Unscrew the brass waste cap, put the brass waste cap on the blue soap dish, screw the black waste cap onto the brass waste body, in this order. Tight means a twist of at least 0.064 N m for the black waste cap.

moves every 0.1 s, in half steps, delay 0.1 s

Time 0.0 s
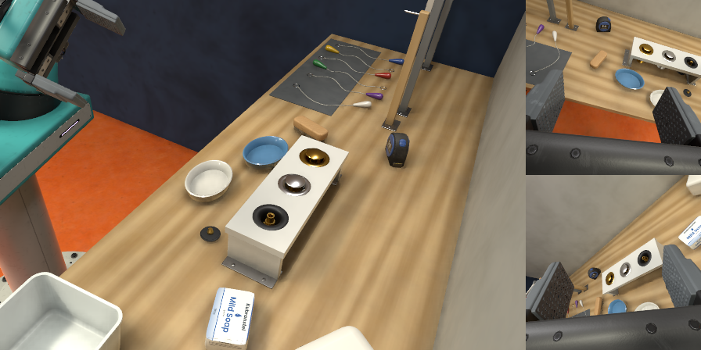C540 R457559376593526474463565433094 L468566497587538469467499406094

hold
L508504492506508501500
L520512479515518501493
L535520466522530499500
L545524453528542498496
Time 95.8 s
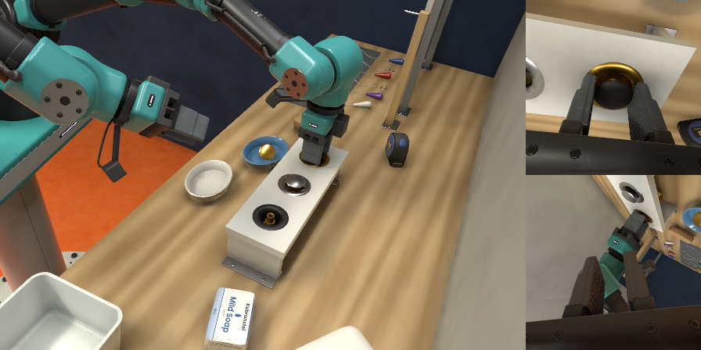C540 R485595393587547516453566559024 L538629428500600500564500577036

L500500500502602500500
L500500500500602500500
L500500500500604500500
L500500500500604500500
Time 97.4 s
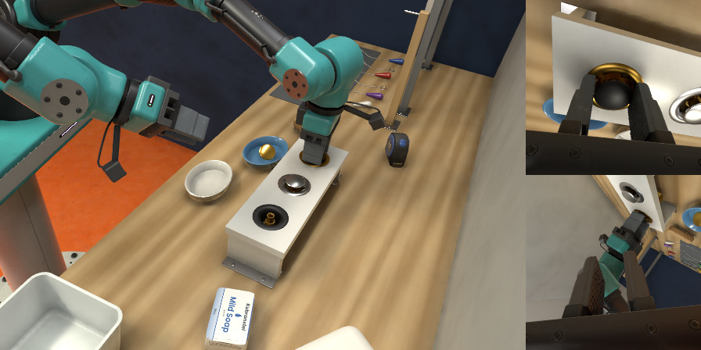C540 R485595393587547516453566559024 L538629428500600500453500412037

L500500500
hold
L500500500500502500517
hold
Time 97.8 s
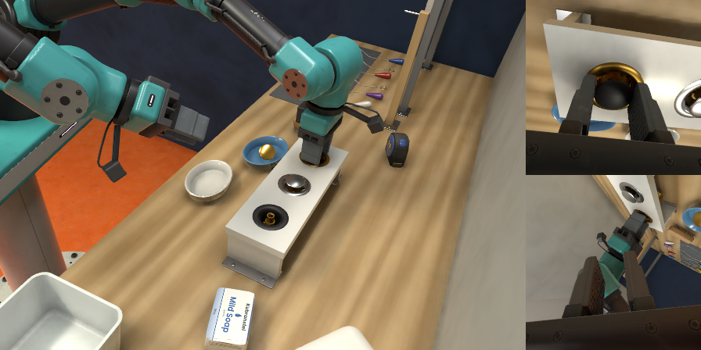C540 R485595393587547516453566559024 L538629428500600500450500413038

hold
hold
L500496500
L500474500
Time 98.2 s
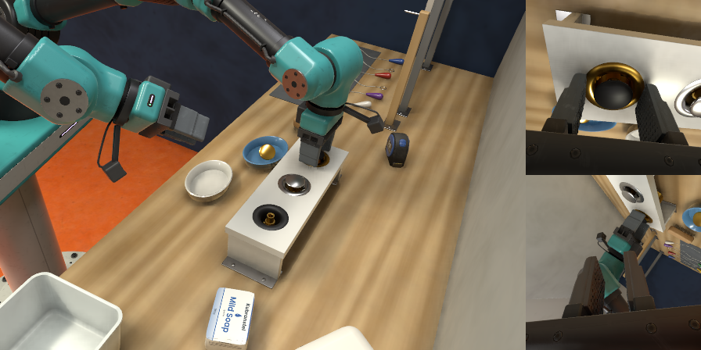C540 R485595393587547516453566559024 L538629428500600500450500414054

L498450500498500498504
L491430504490498490500
L479424509479498480500
L469428515472498475500
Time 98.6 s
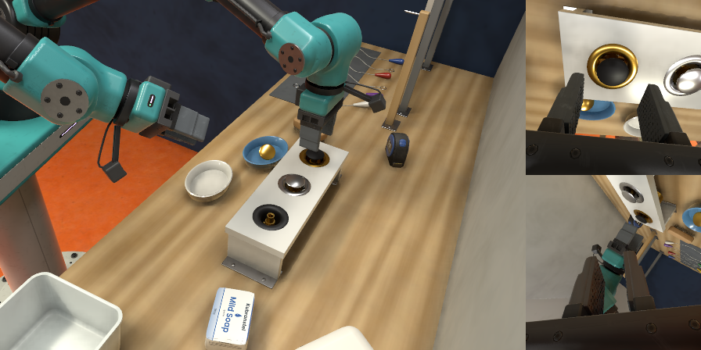C540 R485595394587547516453566559024 L536615429508599492450497413058

L459442517468496474500
L453450521466494475500
L451454521466494477503
L453460521471496482500
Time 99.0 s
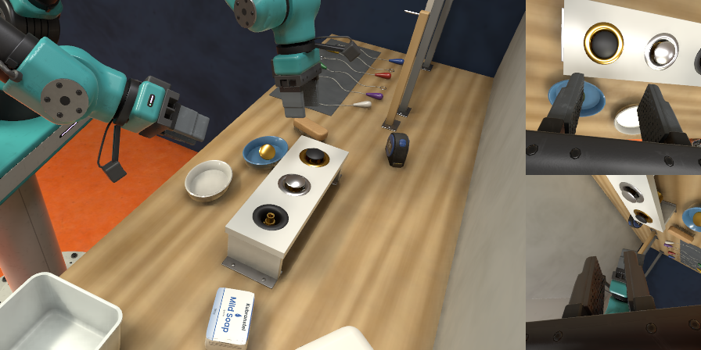C540 R485595393587547516453566559024 L526604433527591469452485414060

L455464520479498486500
L470476515488498492500
L487488507
hold
